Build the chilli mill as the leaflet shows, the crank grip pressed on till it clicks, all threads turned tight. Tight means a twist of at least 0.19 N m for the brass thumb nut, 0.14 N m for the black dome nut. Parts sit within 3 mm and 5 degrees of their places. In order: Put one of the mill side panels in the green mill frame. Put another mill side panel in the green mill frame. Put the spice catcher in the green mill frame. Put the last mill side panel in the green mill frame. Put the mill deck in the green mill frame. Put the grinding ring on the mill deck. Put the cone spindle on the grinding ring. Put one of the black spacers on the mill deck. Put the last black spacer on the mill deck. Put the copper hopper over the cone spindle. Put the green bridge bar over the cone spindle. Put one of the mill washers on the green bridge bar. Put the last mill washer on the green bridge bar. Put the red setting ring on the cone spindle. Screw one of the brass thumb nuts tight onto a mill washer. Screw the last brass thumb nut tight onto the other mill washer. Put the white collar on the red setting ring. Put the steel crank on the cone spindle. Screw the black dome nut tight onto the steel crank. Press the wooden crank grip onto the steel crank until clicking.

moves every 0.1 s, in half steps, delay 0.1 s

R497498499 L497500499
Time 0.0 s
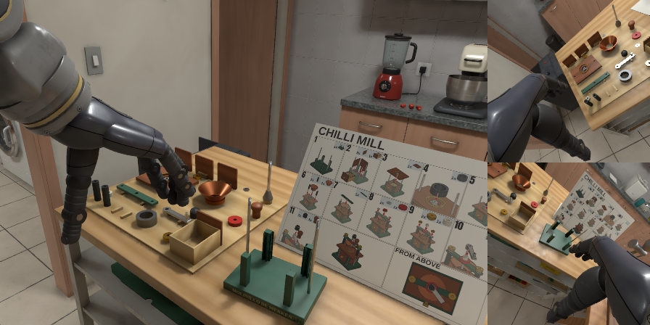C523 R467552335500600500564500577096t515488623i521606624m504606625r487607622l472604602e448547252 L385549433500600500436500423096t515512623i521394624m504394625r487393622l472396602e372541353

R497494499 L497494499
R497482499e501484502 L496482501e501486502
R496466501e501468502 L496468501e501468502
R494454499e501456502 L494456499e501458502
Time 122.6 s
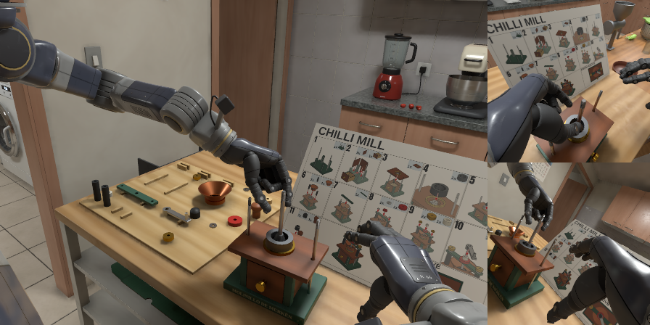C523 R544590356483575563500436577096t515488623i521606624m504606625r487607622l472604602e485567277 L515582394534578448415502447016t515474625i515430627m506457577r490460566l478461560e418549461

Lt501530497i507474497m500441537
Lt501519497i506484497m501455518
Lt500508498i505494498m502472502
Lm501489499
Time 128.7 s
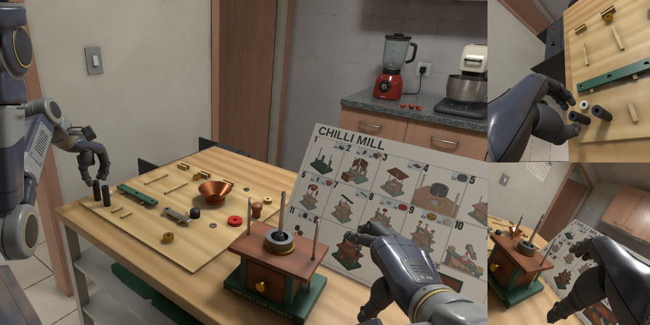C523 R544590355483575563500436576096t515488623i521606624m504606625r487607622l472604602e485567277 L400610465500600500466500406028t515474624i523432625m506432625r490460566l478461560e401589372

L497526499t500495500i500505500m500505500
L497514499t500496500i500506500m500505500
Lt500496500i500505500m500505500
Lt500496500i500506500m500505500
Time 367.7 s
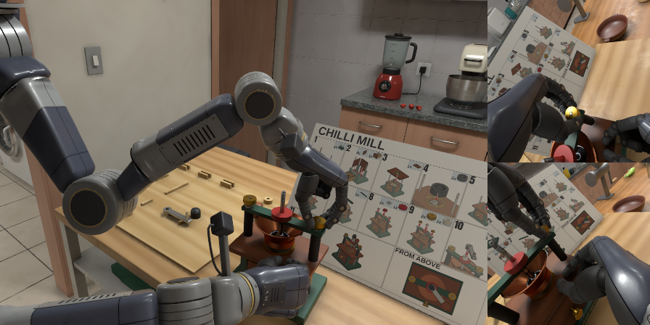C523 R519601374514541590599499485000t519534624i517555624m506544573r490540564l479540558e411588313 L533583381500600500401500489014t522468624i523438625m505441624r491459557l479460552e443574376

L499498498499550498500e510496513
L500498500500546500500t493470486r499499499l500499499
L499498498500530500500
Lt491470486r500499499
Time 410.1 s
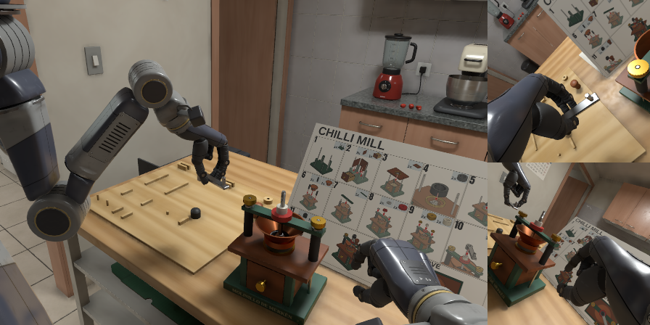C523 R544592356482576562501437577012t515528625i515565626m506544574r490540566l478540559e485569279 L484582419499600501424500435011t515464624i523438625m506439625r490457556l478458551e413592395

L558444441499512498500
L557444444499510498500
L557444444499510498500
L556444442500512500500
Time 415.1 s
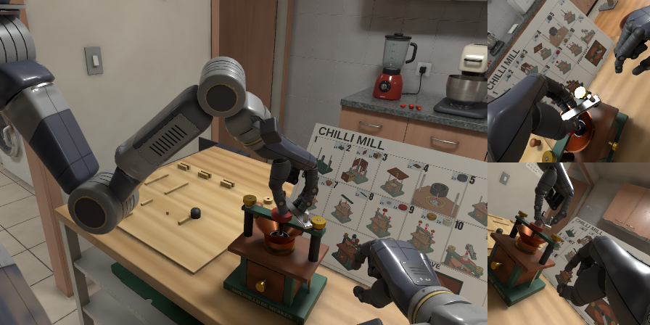C523 R544592356482576562501437577012t515528625i515565626m506544574r490540566l478540559e485569279 L521577382503600499408502462015t515467625i523437625m506437626r490457556l478458551e439580386

Lt500506500i500496500m500496500r500500503l500502504
Li500498500r500501504l500501503
Lr500502507l501502506
Lr500501504l501501503
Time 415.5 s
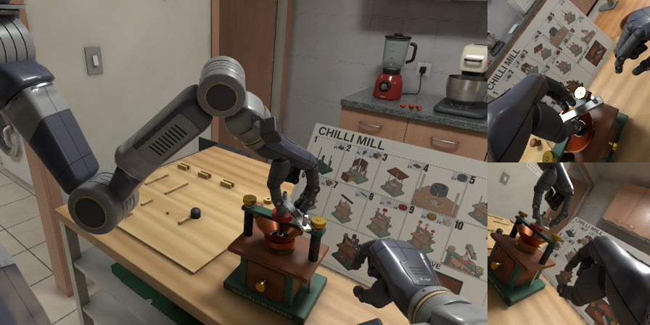C523 R544592356482576562501437577012t515528625i515565626m506544574r490540566l478540559e485569279 L521577382503600499408503462023t515471625i523433625m506433626r490458558l478459552e439580386

Lr500499503l500500502
Lr500500502l500500502
Lr500500502
hold
Lr500500502l500500502
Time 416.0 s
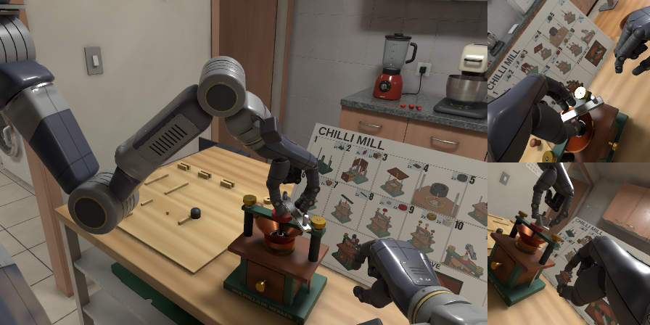C523 R544592356482576562501437577012t515528625i515565626m506544574r490540566l478540559e485569279 L521577382503600499408502462025t515473625i523433625m506433626r490459564l478461558e439580386

L497494502r500501501
L495468503r500501501
L491444508500502500500t500504500i500497500m500496500l501500500
L484442519500506500500t500506500i500495500m500495500
L476456534500508500500
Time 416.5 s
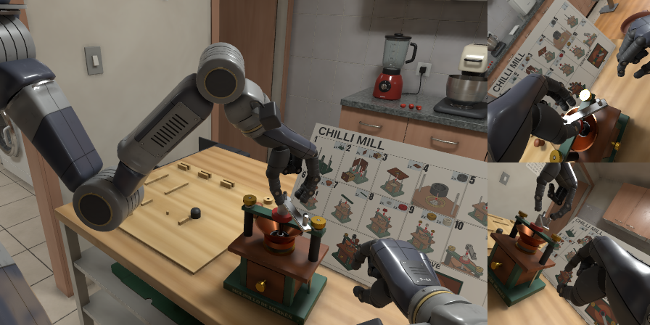C523 R544592356482576562501437577012t515528625i515565626m506544574r490540566l478540559e485569279 L520571383503600499407503462027t515474625i523432625m506432626r490460566l478461560e442577385

L463484551500510500500
L454512563500512500500
L447536570501512502500
L446546573501510502500
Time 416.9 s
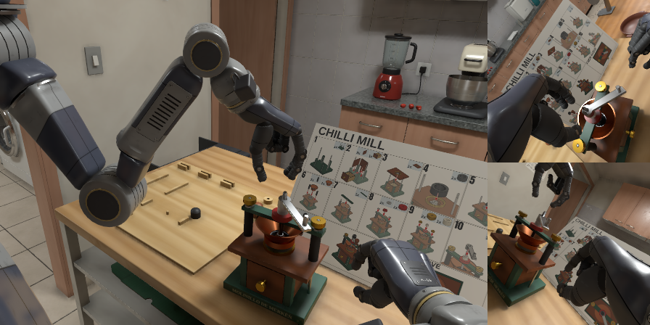C523 R544592356482576562501437577012t515528625i515565626m506544574r490540566l478540559e485569279 L513567393503600499405503469036t515479625i523428625m506428626r490460566l479461559e441579389

L447550575500510500500
L446552576500510500500
L446552576501510502500
L447552575501510502500
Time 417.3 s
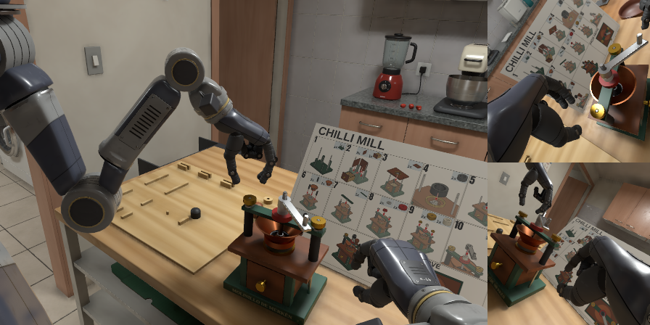C523 R544592356482576562501437577012t515528625i515565626m506544574r490540566l478540559e485569279 L501578409502600499403502477036t515479625i523428625m506428626r490460566l479461559e427587395

L447552575500512500500
L446552573500512500500
L445552574501510502500
L447552575501510502500
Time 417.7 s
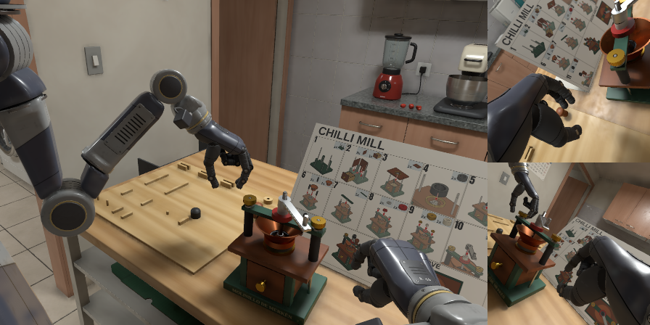C523 R544592356482576562501437577012t515528625i515565626m506544574r490540566l478540559e485569279 L490590426502600499401502486036t515479625i523428625m506428626r490460566l479461559e414591398

L447552575500510500500
L447552575500510500500
L450548571503510501500
L453544564503510501500
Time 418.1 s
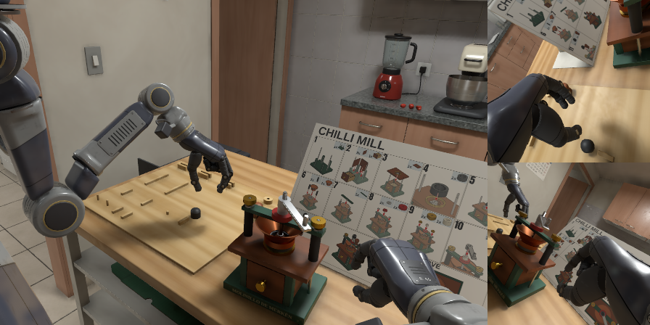C523 R544592356482576562501437577012t515528625i515565626m506544574r490540566l478540559e485569279 L480600441501600499400501493036t515479625i523428625m506428626r490460566l479461559e408592398

L461536552501508502500
L473524536
L485512518500502500500
hold
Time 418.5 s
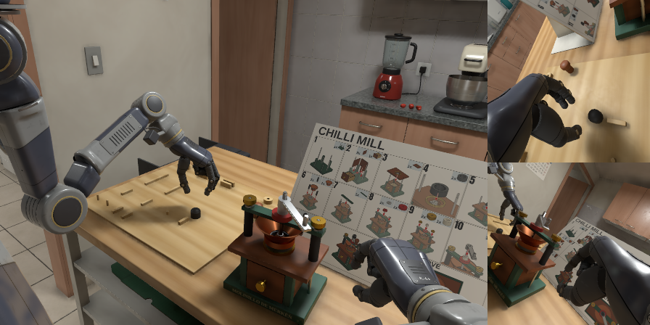C523 R544592356482576562501437577012t515528625i515565626m506544574r490540566l478540559e485569279 L470610454500600499400500499036t515479625i523428625m506428626r490460566l479461559e408592400

hold
hold
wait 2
L499500498
L501500497
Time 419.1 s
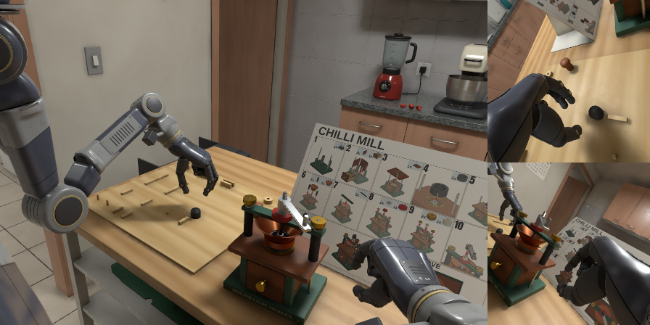C523 R544592356482576562501437577012t515528625i515565626m506544574r490540566l478540559e485569279 L470610455500600499400500500036t515479625i523428625m506428626r490460566l479461559e408592400

hold
hold
hold
L497518483
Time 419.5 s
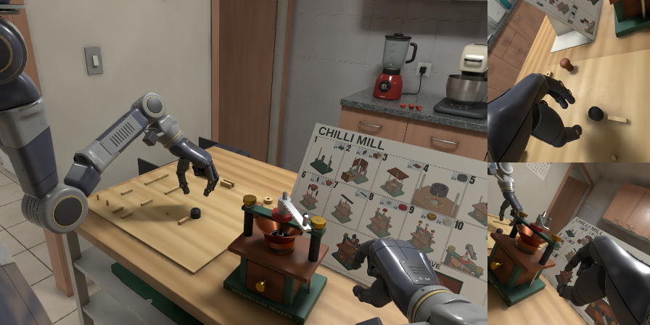C523 R544592356482576562501437577012t515528625i515565626m506544574r490540566l478540559e485569279 L470610455500600500400500500036t515479625i523428625m506428626r490460566l479461559e408592400

L497536469
L497542469502500499500
L497540476t500494500i500504500m500505500
L496534486t500493500i500505500m500506500
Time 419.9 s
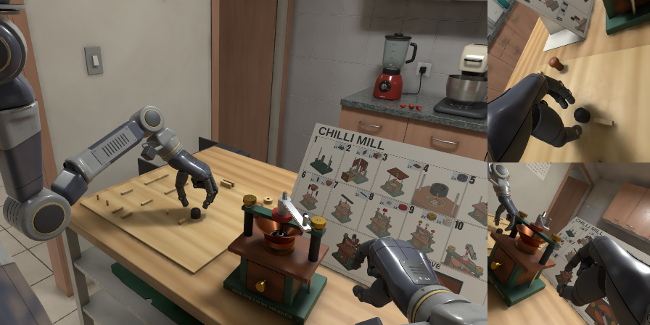C523 R544592356482576562501437577012t515528625i515565626m506544574r490540566l478540559e485569279 L470618449500600500400500500036t515479625i523428625m506428626r490460566l479461559e402593396

L497524495i500505500m500506500
L499512498t500495500i500505500m500506500
Lt500495500i500505500m500506500
Lt501500500i500505500m500501500
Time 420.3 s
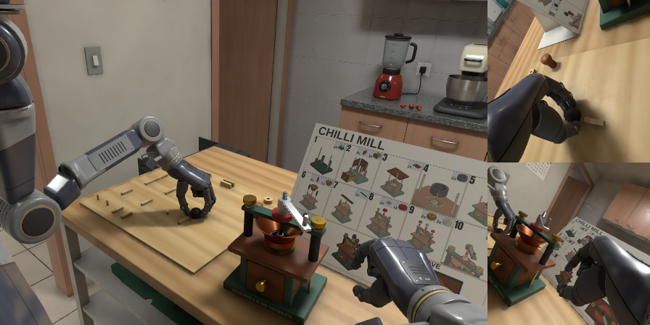C523 R544592356482576562501437577012t515528625i515565626m506544574r490540566l478540559e485569279 L470622448501600500400501500022t515472625i523434625m506435626r490460566l479461559e398593394

Li500505500
L498500501t500495499i500501500m500504499
L498500501t501488497i500502499m500506498r500500498l500500499
Lr500500497l500500497
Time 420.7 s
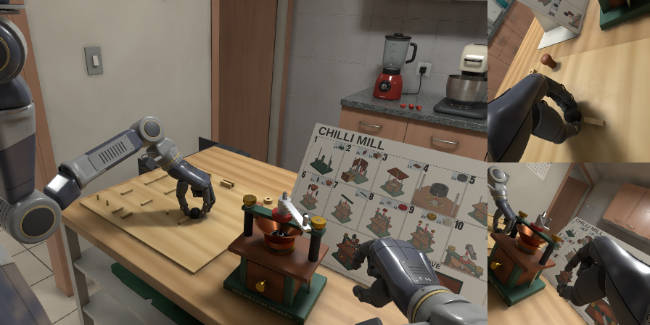C523 R544592356482576562501437577012t515528625i515565626m506544574r490540566l478540559e485569279 L470622448501600500400501500020t515472625i524437626m506437626r490460566l479461559e398593394

Lt501488497i499503499m500506498
Lt500488497i499504498m500507497r500500497l501500497
Lr500500497
L499496498i499505499l501499498
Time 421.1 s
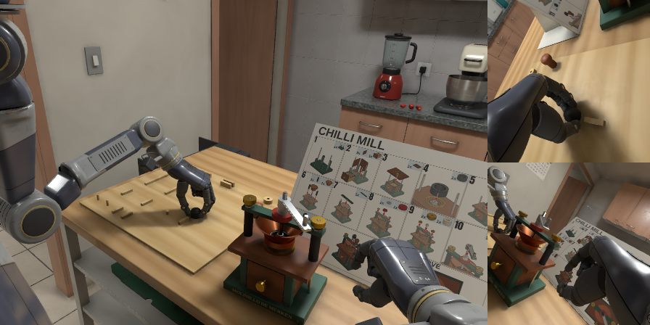C523 R544592356482576562501437577012t515528625i515565626m506544574r490540566l478540559e485569279 L470622448501600500400501500019t515471624i524437625m506436626r490460563l479461556e398593394

L501472494500496500500r500500497l500500498
L507448489500488500500t500487496l500500498
L521440473500478500500r500499497l500500498
L534442456500468500500m500508497l500499498
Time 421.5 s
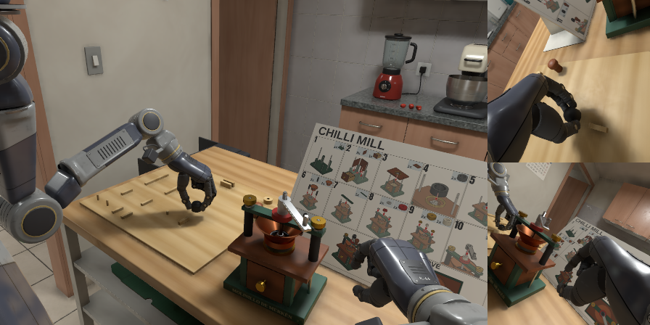C523 R544592356482576562501437577012t515528625i515565626m506544574r490540566l478540559e485569279 L471615446500600500400500493019t515471624i523437625m506436626r490460559l479460553e398593394

L540444447500464500500t501486496
L541446444500464500500t501485496i499506498m499509497r499499499l500499499
L543446443500462500500l500499499
L545444444500462500500m499509496r500499499
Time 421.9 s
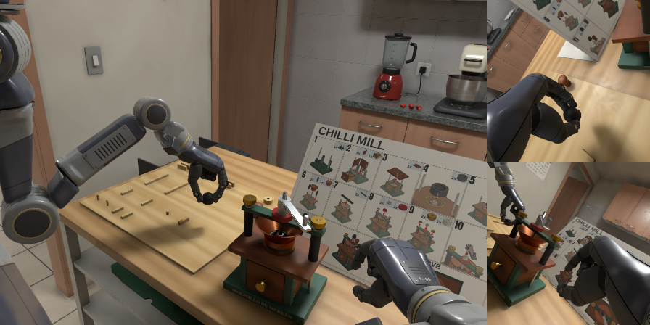C523 R544592356482576562501437577012t515528625i515565626m506544574r490540566l478540559e485569279 L481603435500600501406500467018t515470624i523437625m506436626r490459557l478459552e399593395

L544444445498462501500r500499499
L544446445497462499500
L543446443499462498500e580484489
L543444443500462500500
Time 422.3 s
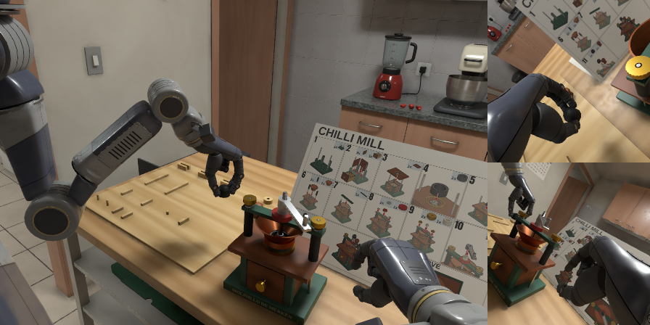C523 R544592356482576562501437577012t515528625i515565626m506544574r490540566l478540559e485569279 L490592424500600500417500444018t515471624i523438625m506437625r490458556l478458551e411592396

L543444443500462500500
L542444446500464500500
L542446446500464500500
L543446448500462500500e582446457
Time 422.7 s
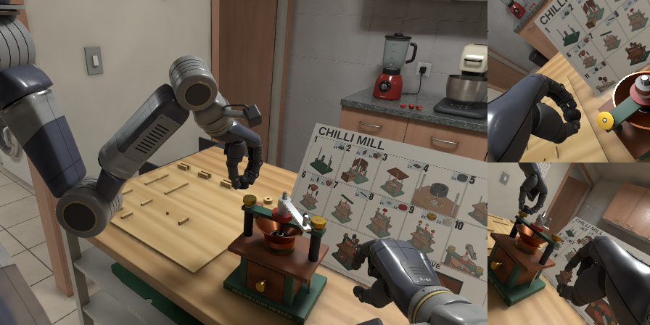C523 R544592356482576562501437577012t515528625i515565626m506544574r490540566l478540559e485569279 L501578409500600501439501420018t515471624i523438625m506437625r490458556l478458551e430586391

L543444448500462500500e572438430
L542446446498464501500e559428405
L541450444498464501500e546422403
L537456449500466500500e537422419
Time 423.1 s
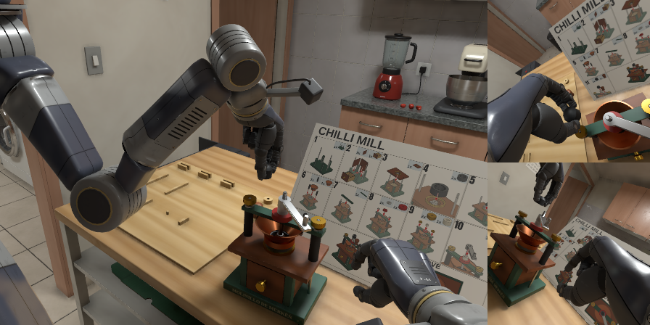C523 R544592356482576562501437577012t515528625i515565626m506544574r490540566l478540559e485569279 L511566397499600500465500406018t515471624i523438625m506437625r490458556l478458551e445572376

L529474463502470499500e523438441
L519496477502476499500e511458460
L509520488500482500500e498478471
L503534493499486498500e492494479
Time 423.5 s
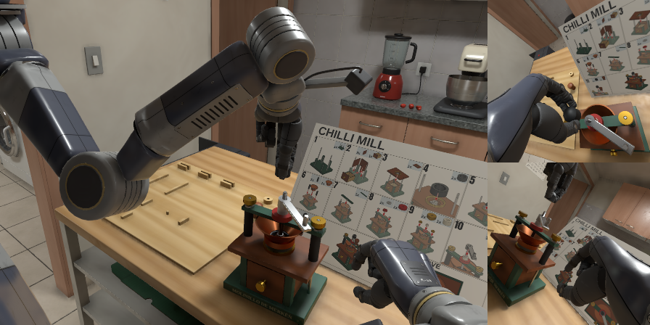C523 R544592356482576562501437577012t515528625i515565626m506544574r490540566l478540559e485569279 L517562390499600501484501401018t515471624i523438625m506437625r490458556l478458551e451559362

L501524497t500485496r500499500e494500490
hold
L497500502500500500500
hold
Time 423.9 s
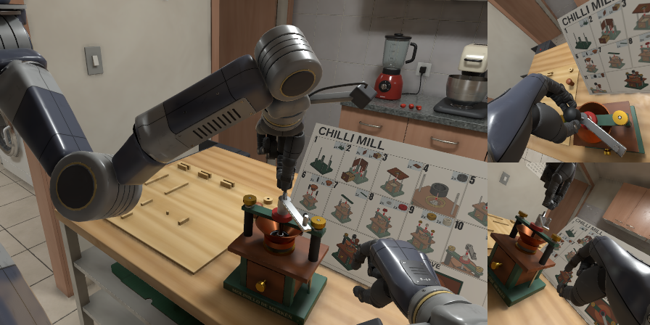C523 R544592356482576562501437577012t515528625i515565626m506544574r490540566l478540559e485569279 L518567388500600501490500400018t515471624i523438625m506437625r490457556l478458551e449558359

L497498502
hold
L497496502
L495496503
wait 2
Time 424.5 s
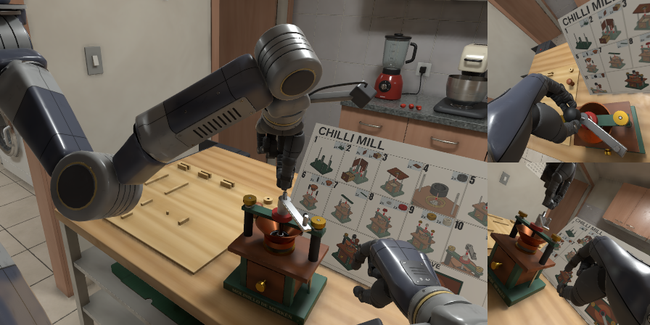C523 R544592356482576562501437577012t515528625i515565626m506544574r490540566l478540559e485569279 L518567389499600501490500400018t515471624i523438625m506437625r490457556l478458551e449558359

hold
L498502501
L500506500e499496494
L500508500e498494489
L500506500e498494489
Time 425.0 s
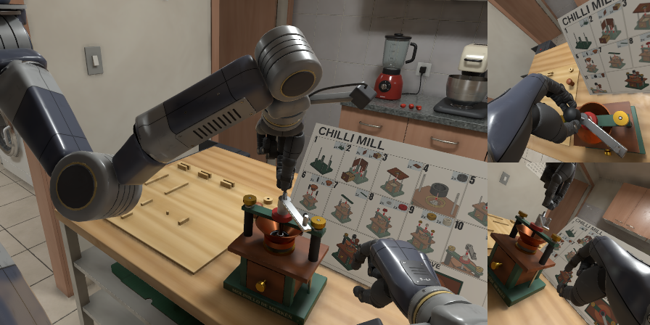C523 R544592356482576562501437577012t515528625i515565626m506544574r490540566l478540559e485569279 L518567389499600500490500400018t515471624i523438625m506437625r490457556l478458551e449558359

L498506501499500498500e496494490
L498506501e496494490
L498508501e498494492
L497506499e498496492
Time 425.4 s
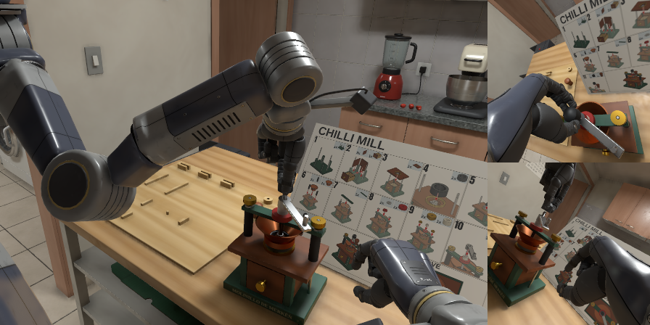C523 R544592356482576562501437577012t515528625i515565626m506544574r490540566l478540559e485569279 L519569388500600500490500400018t515471624i523438625m506437625r490457556l478458551e448557356

L497506502e499494491
L497508502e499494491
Le499496494
L497502502
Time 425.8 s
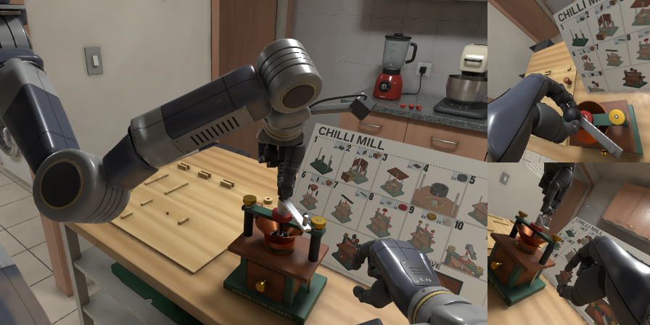C523 R544592356482576562501437577012t515528625i515565626m506544574r490540566l478540559e485569279 L519571388500600500490500400018t515471624i523438625m506437625r490457556l478458551e446556354

hold
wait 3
L496498500
hold
L496500500
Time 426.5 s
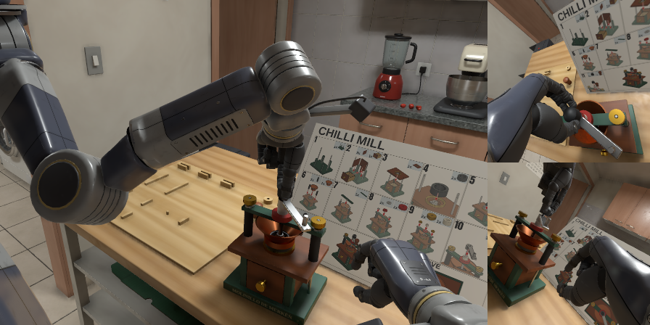C523 R544592356482576562501437577012t515528625i515565626m506544574r490540566l478540559e485569279 L519571388500600500490500400018t515471624i523438625m506437625r490457556l478458551e446557354

hold
hold
hold
R492494502499508506500t500505499i500496499 L497500502t499485496i500505498
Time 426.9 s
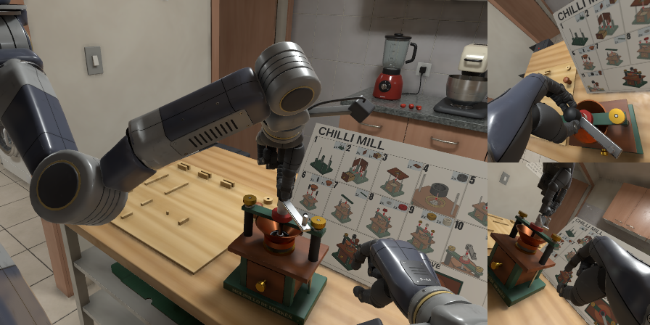C523 R544592356482576562501437577012t515528625i515565626m506544574r490540566l478540559e485569279 L519572388500600500490500400018t515471624i523438625m506437625r490457556l478458551e446557354

R488490503497516514500t500509498i501492498m500500498r500500498l501500499 L497502502
R485488502495522519500t500504499i500497499m500499500r499500500l501500500e473518479 L497502502
R482486502496524521500t501506499i501494499m500500499r500500498l500500499e469518477
R482484502498526523500t500496501i499504501m500500501r500500501l500499501 L498502501
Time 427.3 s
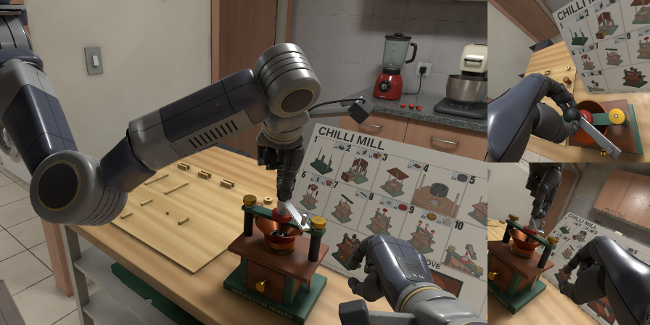C523 R542590356481576563518440578003t515534623i516560624m506543573r490540565l479540559e481572276 L519572388500600500490500400018t514471625i524438625m506437625r490457556l478458551e446557354

R483484503496526524500
R483484503496526524500 L497500502498500501500
R482486504496526524500
R482486504496526524500
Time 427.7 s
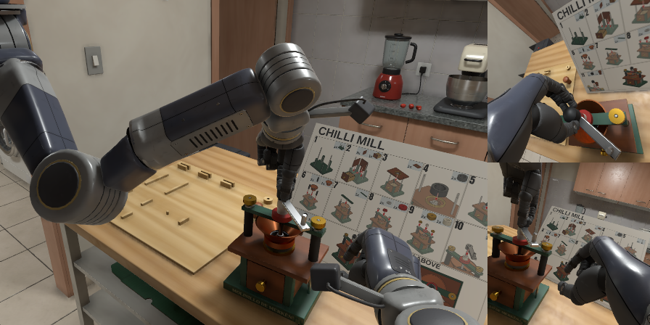C523 R539587357480574565543447573008t515531624i515563625m506544574r490540566l479539560e473577272 L519572388499600500490500400018t514471625i524438625m506437625r490457556l478458551e446557354

R483484503498526523500
R483484503498526523500
R480484503497526525500 Lt501485496
R482484502499526524500e478508490
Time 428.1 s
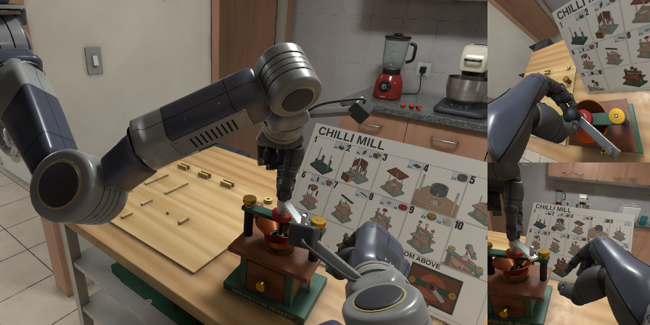C523 R536583357481572567566459563008t515530624i515563625m506544574r490540566l479539560e466580271 L518572388499600500490500400018t514471625i524438625m506437625r490457556l478458551e446557354

R483486503504526521500e474510495
R482486502508526521500
R480486503513526520500
R480486503514526519500
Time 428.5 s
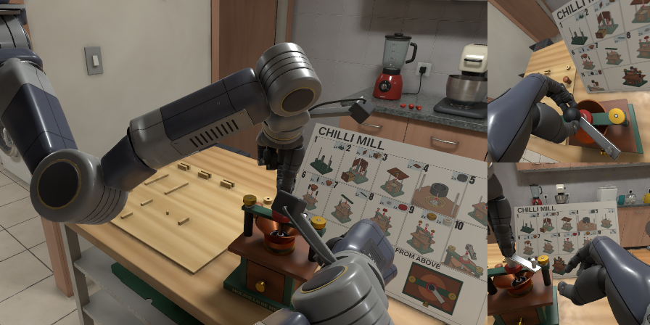C523 R533581358482567572581469549008t515530624i515563625m506544574r490540566l479539560e459583270 L519572388499600500490500400018t514471625i524438625m506437625r490457556l478458551e446557354

R480488503516526518500 Lt502484496
R480488503516524518500
R480488503514524519500
R482486502514526519500
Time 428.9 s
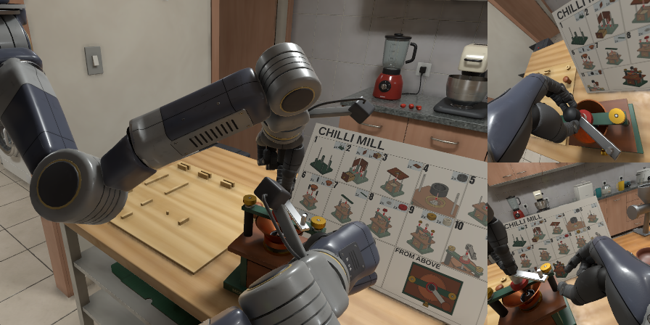C523 R529577358490554583594478526008t515530624i515563625m506544574r490540566l479539560e448589276 L518572388499600500490500400018t514471625i524438625m506437625r490457556l478458551e446557354

R480486503514526519500
R480488503513526518500
R480488503513524518500
R482488502512522516500
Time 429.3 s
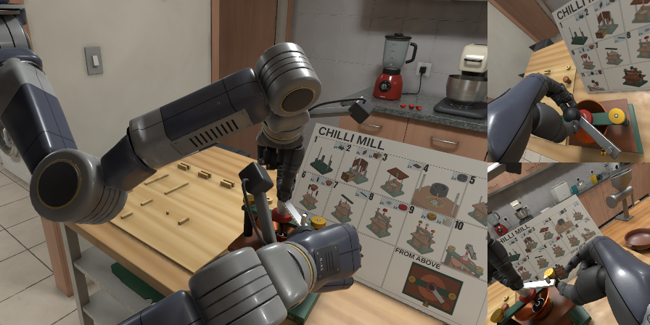C523 R526574359500544590599491504008t515530624i515563625m506544574r490540566l479539560e436593287 L518572388499600500490500400018t514470625i524438625m506437625r490457556l478458551e446557354

R485490502510518513500
R491496508507510507500
R495502515503506505500
R498508523501502502500
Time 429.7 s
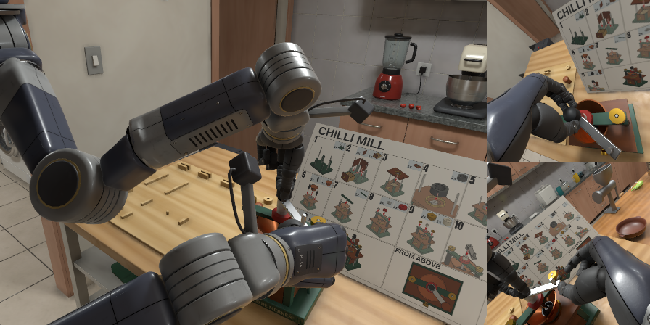C523 R524572360507538592600499493008t515530624i515563625m506544574r490540566l479539560e428593294 L518572388499600500490500400018t514470625i524438625m506437625r490457556l478458551e446557354

R498510527
R500506519
hold
hold
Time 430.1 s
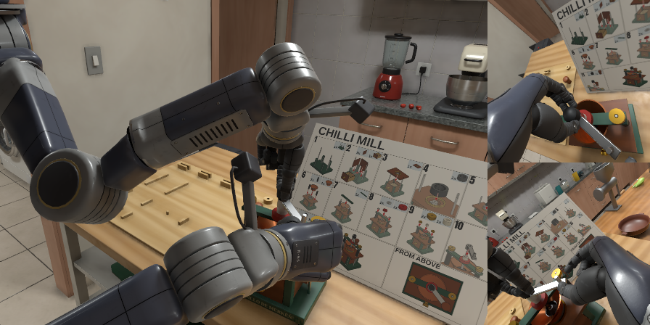C523 R524574364507538592600500492008t515530624i515563625m506544574r490540566l479539560e429593293 L519572388499600500490500400018t514470625i524438625m506437625r490457556l478458551e446556354

hold
R497502507
R497504514
R499504517
R499504517
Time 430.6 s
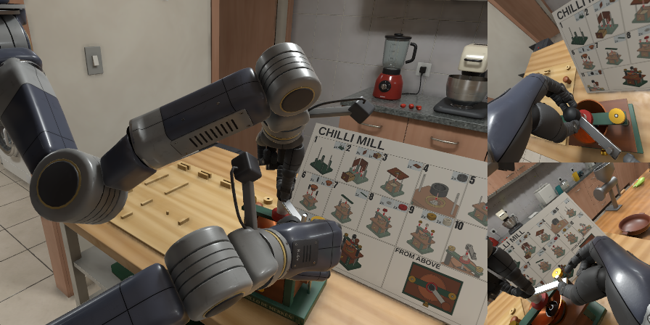C523 R524574365507538592600500492008t515530624i515563625m506544574r490540566l479539560e430593293 L518572388499600500490500400018t514470625i524438625m506437625r490457556l478458551e446557354

R498504515 Lt503484495
R498504515
R497506511
R499506506
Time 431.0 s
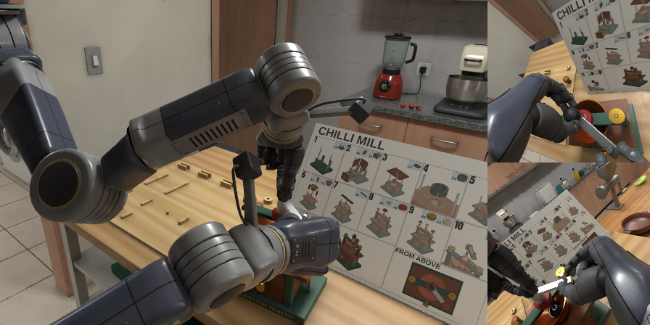C523 R524576368507538592600500492008t515530624i515563625m506544574r490540566l479539560e432593291 L519572388499600500490500400018t515470625i524438625m506437625r490457556l478458551e446557354

hold
hold
Rt500504500i500497500
R496500500t500505500i500496500
